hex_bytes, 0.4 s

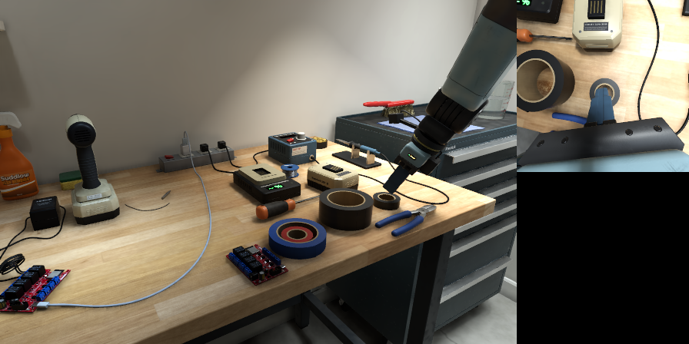R 304 330 759, -36 88 31, 65 0 76, 0. Camera 381, -1 36 93, 100 2 0

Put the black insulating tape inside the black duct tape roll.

7C880B8F080669A800FFF
